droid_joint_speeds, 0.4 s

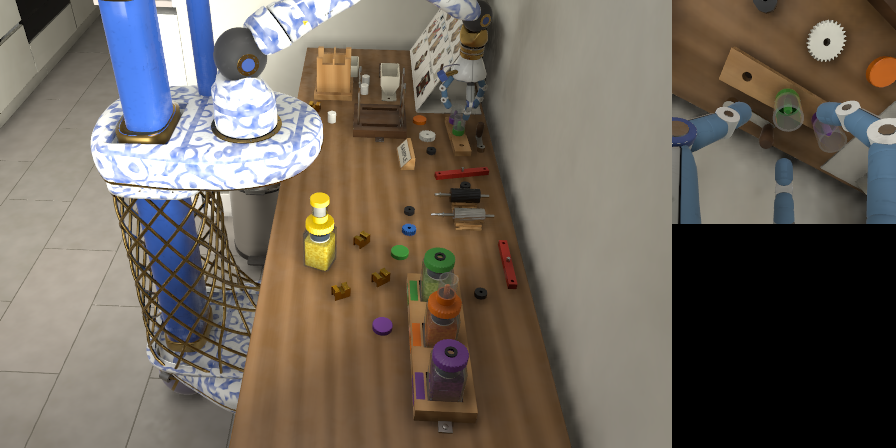R joints -28 60 2 63 -2 57 -66, 586 292 99, 0 0 -100, -10 99 0, 65, tips 0 -40 146, 35 21 146, -35 20 146. Torso joints 580. Base. Camera 339 -1257 943, -4 77 -63, 100 7 1

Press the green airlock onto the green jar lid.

[-0.02, 0.10, 0.00, -0.02, -0.01, -0.07, 0.02, 0.61, 0.000, 0.013, 0.000, -0.011, -0.008, 0.000, 0.010, -0.005, 0.000, 0.000, 0.000, 0.000, 0.000]
